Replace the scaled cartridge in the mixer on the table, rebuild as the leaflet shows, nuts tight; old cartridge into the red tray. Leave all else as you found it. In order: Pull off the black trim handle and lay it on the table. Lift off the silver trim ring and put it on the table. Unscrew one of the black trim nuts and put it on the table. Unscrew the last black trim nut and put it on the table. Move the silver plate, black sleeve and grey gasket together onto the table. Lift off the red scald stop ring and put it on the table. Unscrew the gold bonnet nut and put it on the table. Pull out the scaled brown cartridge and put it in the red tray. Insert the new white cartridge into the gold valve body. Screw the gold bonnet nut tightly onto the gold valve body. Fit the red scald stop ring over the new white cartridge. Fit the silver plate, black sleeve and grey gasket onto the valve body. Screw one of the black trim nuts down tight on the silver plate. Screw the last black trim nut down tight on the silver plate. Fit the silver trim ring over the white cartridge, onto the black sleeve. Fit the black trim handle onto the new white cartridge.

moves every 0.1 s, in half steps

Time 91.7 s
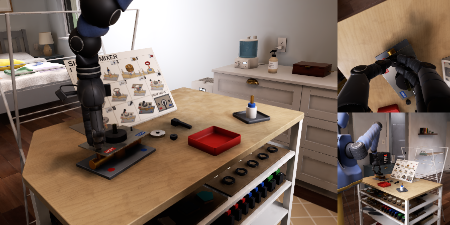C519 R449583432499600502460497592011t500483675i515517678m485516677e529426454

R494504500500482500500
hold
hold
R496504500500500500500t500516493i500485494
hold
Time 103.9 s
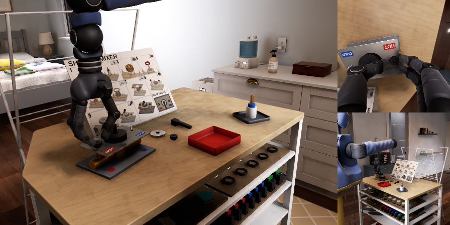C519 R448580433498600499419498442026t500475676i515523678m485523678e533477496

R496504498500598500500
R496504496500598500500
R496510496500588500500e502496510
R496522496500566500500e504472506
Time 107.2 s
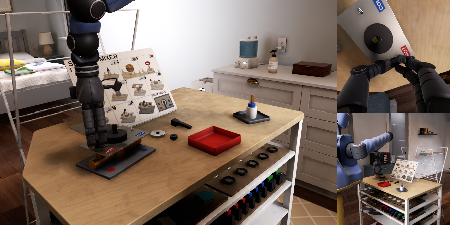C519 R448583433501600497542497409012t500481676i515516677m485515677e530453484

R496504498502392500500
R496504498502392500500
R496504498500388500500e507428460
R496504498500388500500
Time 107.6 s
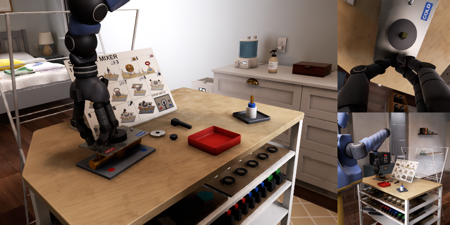C519 R448583432502600499595497468012t500481676i515516677m485515677e529443475

R496504498500388500500
R496504498500388500500
R498504498502386500500e510426444
R498504498502388500500
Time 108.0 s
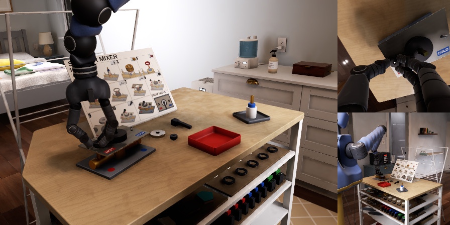C519 R448583432502600501587497548012t500481676i515516677m485515677e528434464

R498504498500388500500
R498504500500388498500
R498504500500394500500e515444460
R498504500500400500500e517454483
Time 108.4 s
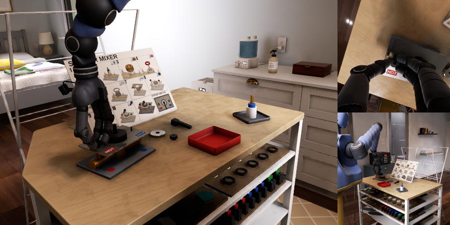C519 R448583432501600503526497597012t500481676i515517677m485515678e529428454

R498504500500400500500e518462499
R498506502500402500500e518464503
R496504500500428500500e516466503
R496504500500466500500
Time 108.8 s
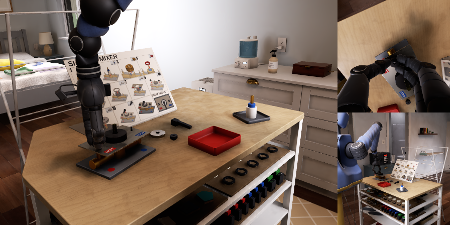C519 R449583432499600503461497592012t500481676i515517677m485515678e529426454

hold
hold
Rt500509496i500493497m500493497e514474506
R494504500500506500500t500503499i500498499m500498499e513480516
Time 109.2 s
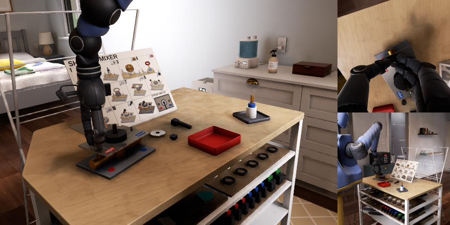C519 R449583432499600503458497590012t500481676i515517677m485515678e529426455

R494500500500512500500t500499500i500501500m500501500e515482529
R494494500500520500500t500498500i500502500m500502500e515488541
R494490500500530500500t500497500i500504500m500503500
R496490500500542498500t500496500i500505500m500504500
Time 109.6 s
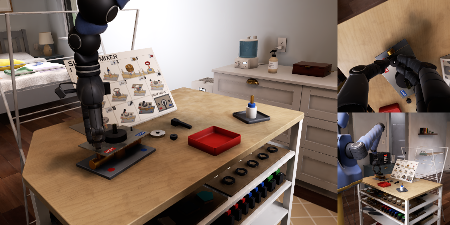C519 R448581432499600503470497595017t500479676i515519677m485517678e530429461

R496494498500566500500t500497500i500504500m500505500
R494500498500590500500t500498500m500505500
R494504502498604500500
R494506502498606500500i500501500
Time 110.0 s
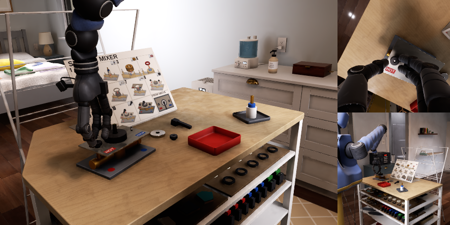C519 R448580432500600502530498595024t500476677i515522677m485523678e530435469

R496506502500604500500i500501501e509514540
R496504500500604498500
R494502500500604498500
R496504502500606500500
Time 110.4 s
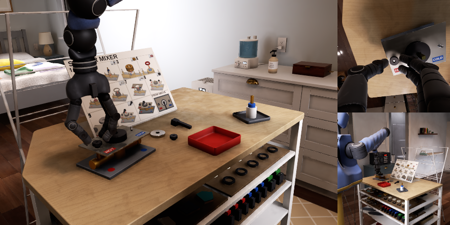C519 R448580432502600501588498548025t500476677i515523678m485523678e529444477

R496506502502604500500e511520540
R496506502500604500500
R496506500500604498500e513520538
R496506502500606498500
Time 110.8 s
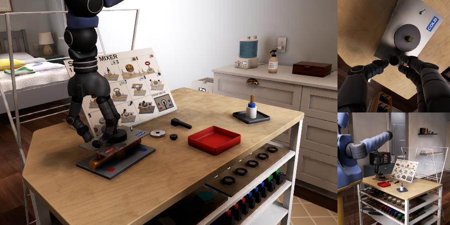C519 R448580433502600499596498473025t500476677i515523678m485523678e530454484

R498506500500604500500
R496504502500604500500e517520543
R498504502500604500500
R498506500500600500500
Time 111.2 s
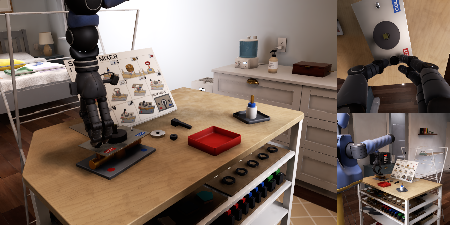C519 R448580433501600498550498414025t500476677i515523678m485523678e531462490

R498506500500600500500e513516530
R496504498500600498500
R496504498500600498500
R498506498500598500500
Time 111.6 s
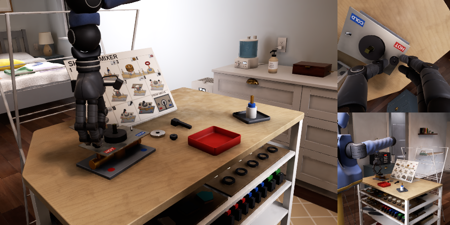C519 R448580433500600498479498402025t500476677i515523678m485523678e532470494

R498506500500598500500e513516526
R498504500500600500500
R496504498500600500500e509512518
R498506496500600500500
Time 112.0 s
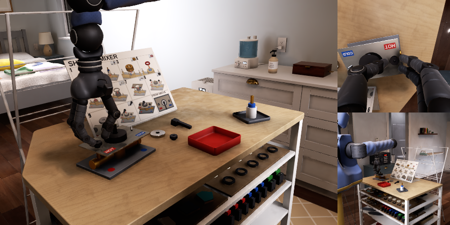C519 R449580433498600499419498441025t500476677i515523678m485523678e533477496

R496506496500600500500
R496504496500600500500e506506510
R496510498500588500500e506492510
R496520498500566500500e504476506
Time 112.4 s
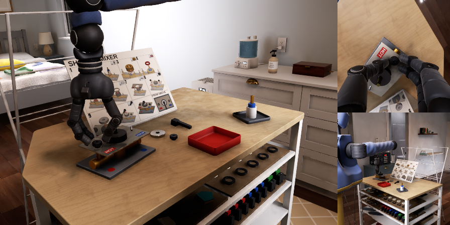C519 R449581433497600500400497508025t500476677i515523678m485523678e533481496

R496524498500540500500e504462504
hold
hold
hold
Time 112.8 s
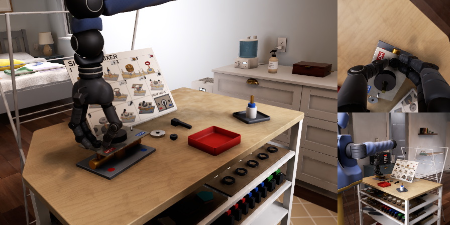C519 R449583432497600501403497526025t500476677i515523678m485523678e532478495

hold
Rt500505500i500494500m500496500
Re506474508
R496506498t500505500i500494500m500496500
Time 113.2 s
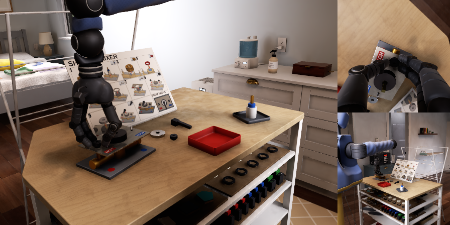C519 R449583433497600501403497525020t500478677i515520678m485521678e532477495

Rt500499500i500494500m500496501e506474508
Ri500494500m500496501
Ri500499499m500495500
Rm500494500
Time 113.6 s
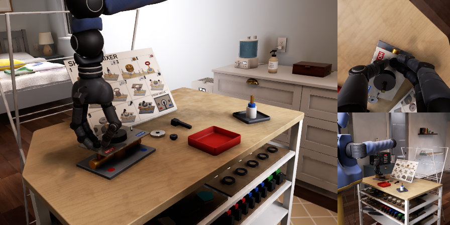C519 R449583432497600501403497525017t500477677i515517679m485517679e532476495

R496504500t500504499i500495498m500497499
Rt500509497i500491497m500494497
Rt500510497i500490498m500494497
R496504500500482500500t500510496i500490497m500493497
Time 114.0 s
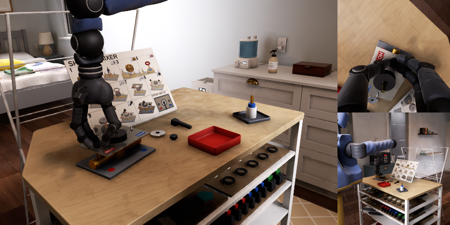C519 R448583433497600501403497524013t500479676i515516678m485514678e532476495

R496504500500442498500i500490497
R498504500500410498500t500510496e508452506
R498504500500400498500t500511496i500489496m500493497
R496504500500398500500t500512496i500488496m500492497
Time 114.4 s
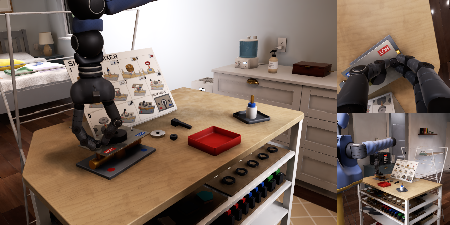C519 R448583433498600499407497462013t500480676i515515678m485514678e532471494

R496504500500398500500t500513495i500486495m500490496e508444502
R496504502500396498500i500487495
R496504502500396498500m500491497
R496504500500398500500t500513495
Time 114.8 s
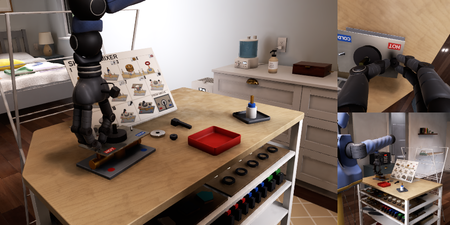C519 R448583433499600497459497409012t500480676i515515678m485514678e532464492

R496504500500398500500e506440490
R496504500502396500500
R494504500502396500500e503432476
R494504500500394498500
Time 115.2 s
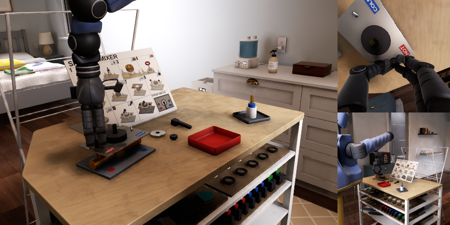C519 R448583433501600498533497406012t500480676i515515678m485514678e531455486

R494504500500392498500
R494504498500392500500e507430470
R496504498502392500500
R496504498502390500500
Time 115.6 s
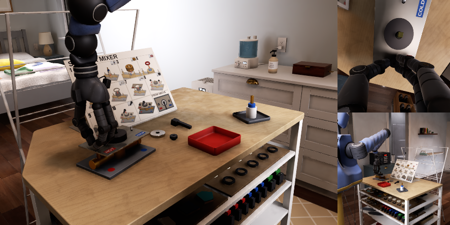C519 R448583432503600499591497459012t500480676i515515678m485514678e529446477

R494504498500390500500e509428460
R496504498500388500500
R496504498500388500500
R496504498500386500500e512426448
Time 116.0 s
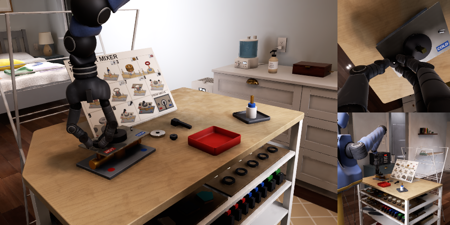C519 R448583432503600501592497539012t500480676i515515678m485514678e528437467

R496504498500388500500
R498504496500386500500i500486494m500492497
R498504498500390500500
R498504498500394500500e517446465
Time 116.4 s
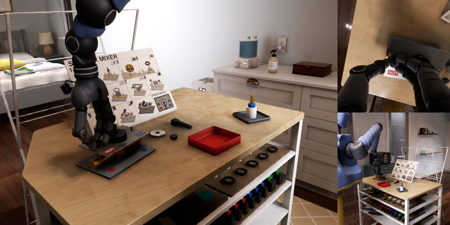C519 R448583432501600503534497594012t500480676i515515678m485514678e529429455

R498504498500400500500e516458487
R498504498498402500500e518462501
R498504498498404500500e516464505
R498504498500428500500e516466503
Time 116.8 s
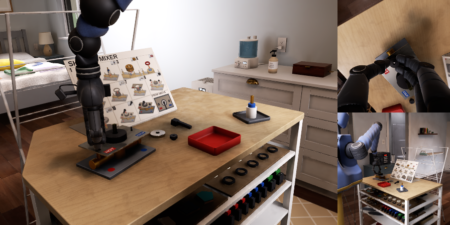C519 R449583432499600502465497594012t500480676i515515678m485514678e529426454

R496504498500466500500
hold
hold
R496504500500500500500
hold
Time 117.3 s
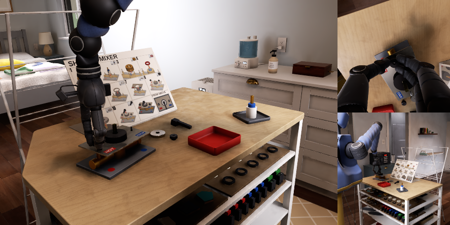C519 R449583432498600503457497590012t500480676i515515678m485514678e529426454

hold
hold
R498504500500500500500
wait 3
R496504498500502498500t500512495m500493497e514474506
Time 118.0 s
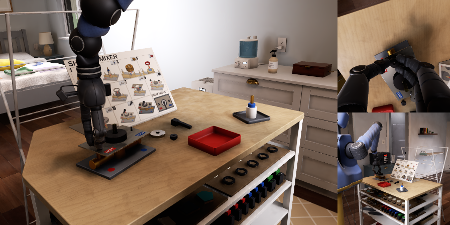C519 R449583432498600503457497590012t500480676i515515678m485514678e529426454

R496504498500506498500t500505498i500494498m500497499e513480516
R496500498498512500500t500499500i500501500m500501500e513484528
R496494498498520500500t500498500i500502500m500502500e517486541
R496490498500528500500t500497500i500503500m500502500
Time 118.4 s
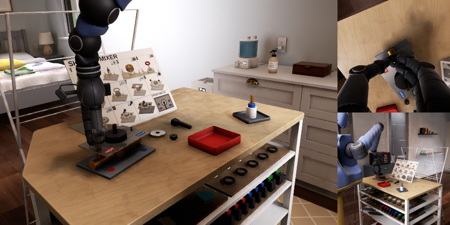C519 R448582432499600502465497594016t500479676i515517679m485517678e530429460

R496488500500540500500t500496500i500503500m500503500
R494492500500566500500i500507499m500507499
R494500500500592498500i500505500m500506500
R494506502500604498500
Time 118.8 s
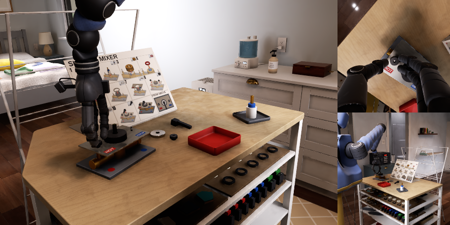C519 R448580432500600503511497599025t500475676i515522678m485522678e530432466

R494506502500604500500i500501500
R494504502500604500500
R496504500500604500500
R496504500500604500500e511516542
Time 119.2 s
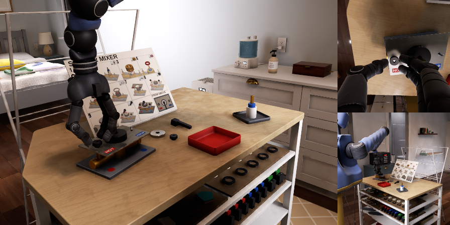C519 R448580432502600502577498564026t500475676i515523678m485523678e529442475

R496504500500604500500
R496504502500604498500
R496506502500606498500
R494506502500606500500e513520540
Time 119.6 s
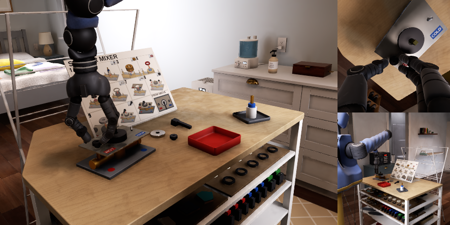C519 R448580432502600500600497491026t500475676i515523678m485523678e530451482

R496506502500604500500
R498504500500604500500
R498504502500604500500
R498506502500602498500e515518537
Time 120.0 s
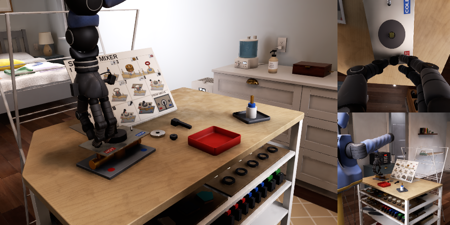C519 R448580433501600498566498425026t500475676i515523678m485523678e531460489

R498506500500602498500
R496504498500600500500
R498506500500600500500
R498504500500600500500e515514531
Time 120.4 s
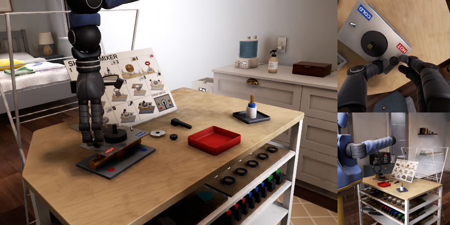C519 R448580433500600498498498400026t500475676i515523678m485524678e532468494

R498504500500600500500
R496504498500600500500
R496506496498600500500e511516522
R498506498500600498500
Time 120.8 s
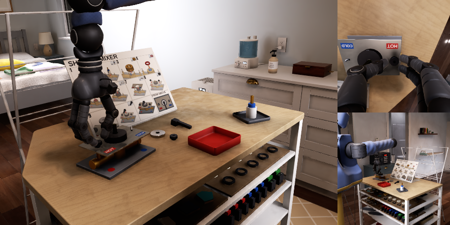C519 R449580433498600498431497427026t500475676i515523678m485524678e533475496

R498504498500600498500
R496506496500600500500
R494504498500600500500e506510510
R496510498500588500500e506494510
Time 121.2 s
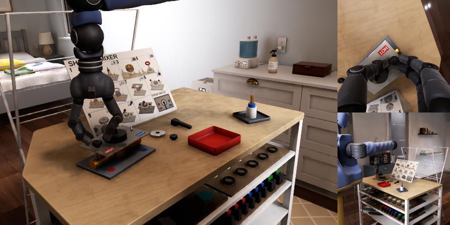C519 R449580433497600500400497493026t500475676i515523678m485524678e533481496

R496520498500564500500e504468504
R496524498500540500500e504460504
R496516498500518500500
hold
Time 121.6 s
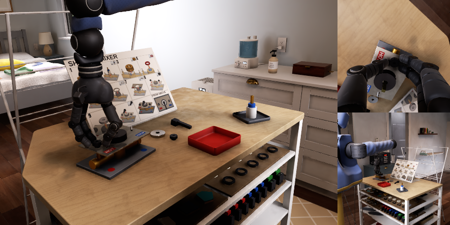C519 R449583433497600501404497526026t500475676i515523678m485524678e532478495

hold
hold
Rt500504500i500495500m500495500
Re506472508
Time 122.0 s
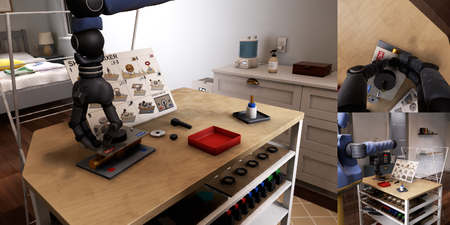C519 R449583433497600501403497526025t500476676i515523678m485523678e532478495

R496504498t500504500i500495500m500495500
Rt500499500i500495500m500494500
Rt500499500i500495500m500495500
Ri500499500m500498500
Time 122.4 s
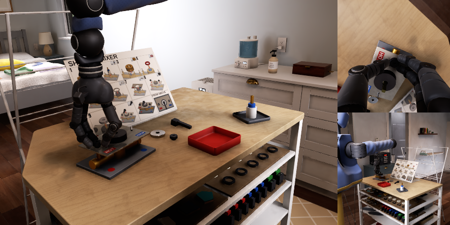C519 R449583432497600501403497526017t500477676i515517678m485517679e532476495

Rt500506498i500497498m500497498
Rt500511497i500493497m500493497
Rt500515495i500489496m500490496
Ri500489496
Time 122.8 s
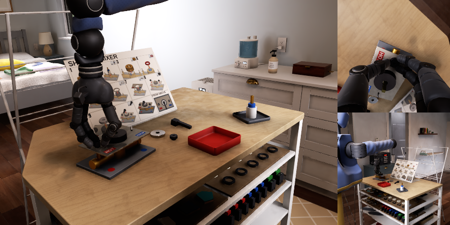C519 R449583433497600501403497526013t500480676i515516678m485515677e532476495

R496504498500482498500t500513495i500488496m500490496e506458504
R496502500500444498500
R496502500500414500500e508442504
R496502500500400500500m500491497
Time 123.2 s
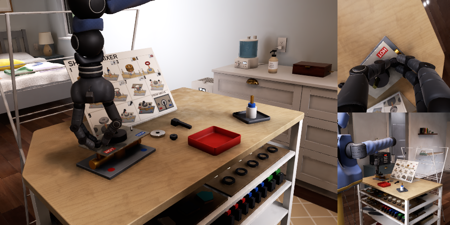C519 R449583433497600500402497482012t500480676i515516678m485514677e532470494

R496502500500398500500
R496504500500396498500e508442498
R496502500500398498500
R496502500500404500500
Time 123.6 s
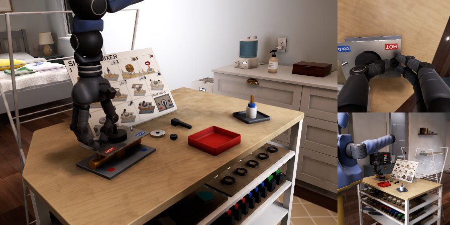C519 R448583433499600498441497419012t500480676i515516678m485514678e532462491

R496502500500414500500
R496502500500414500500
R496504500500406498500
R496502500502398498500
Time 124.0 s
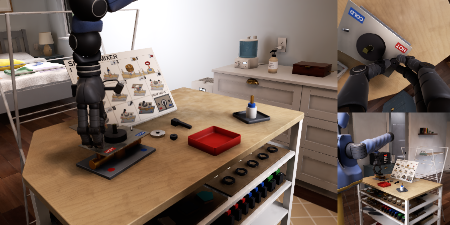C519 R448583433500600497503497400012t500480676i515516678m485515678e531457488

R494502498502394500500
R496502498500392500500
R496502498500392500500e505430468
R496502498500392500500
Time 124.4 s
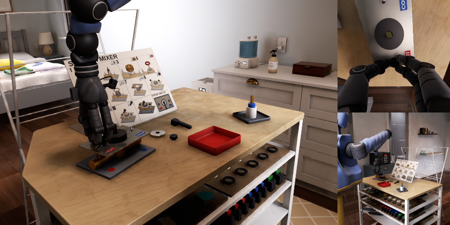C519 R448583433502600498574498432012t500480676i515516678m485514678e530448481

R496502498500392500500
R496502498502392500500e505428456
R496502498502392500500
R496502498500392498500
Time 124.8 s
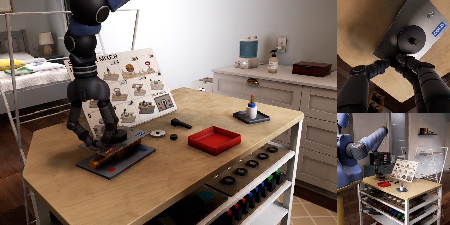C519 R448583432503600500600497506012t500480676i515516678m485514678e529439471

R496502498500392498500e512430450
R496502498500394500500
R498502498500392500500
R498504498500394500500e516432446
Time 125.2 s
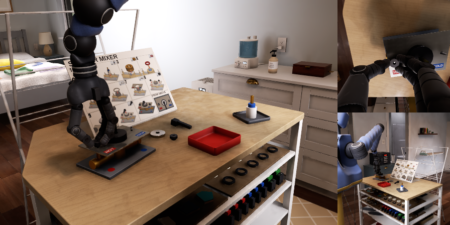C519 R448583432502600502566497575012t500480676i515516678m485514678e528431459

R498504498500398500500
R498502498500402500500e519450477
R498504500498402500500e518462499
R498504500498406500500e518464505
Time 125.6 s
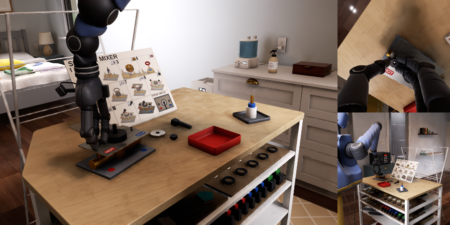C519 R448583432500600503508497600012t500481676i515516678m485514678e529427453

R498502500500438500500
R496502498500476500500e514468500
R496504498
hold
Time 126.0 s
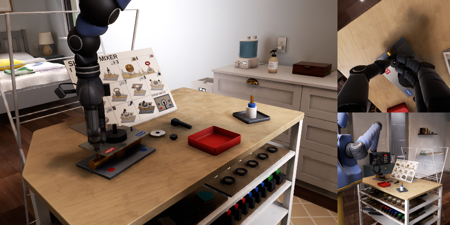C519 R448583432499600503480497598012t500481676i515516678m485514678e529426453

hold
R496500498e516470505
R496496498e518470513
R496492498e517470517
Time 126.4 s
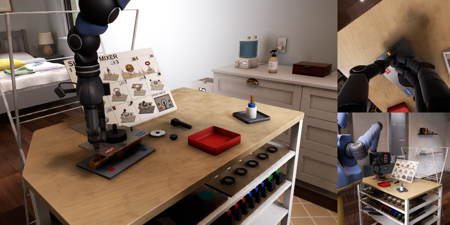C519 R448582432499600503480497598012t500481676i515516678m485514678e530426455

R496492500e517470517
R496496500e516470511
Re514472504
hold
